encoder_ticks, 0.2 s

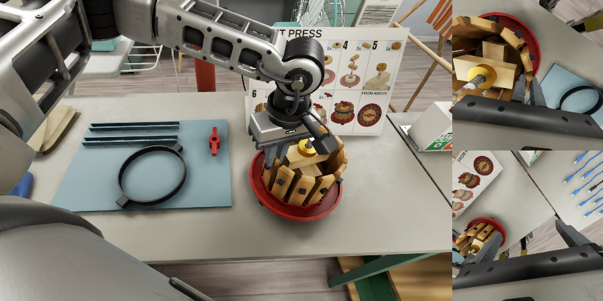R joints 108 35 -103 61 -76 95 -155, 561 -273 301, 0 0 -100, 0 -100 0, 110. L joints 94 26 -105 105 -89 76 -59, 397 61 148, 0 0 -100, -67 74 0, 11. Torso joints 453. Base. Head 26 52. Camera 108 33 520, 56 27 -78, 43 -90 0
3273,2448,881,2746,1180,3128,287,110,3122,2339,856,3247,1032,2917,1380,11,453,0,0,2048,2340,2635

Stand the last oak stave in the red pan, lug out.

3273,2448,881,2746,1180,3128,287,110,3121,2338,855,3247,1030,2916,1380,26,453,0,0,2048,2340,2635
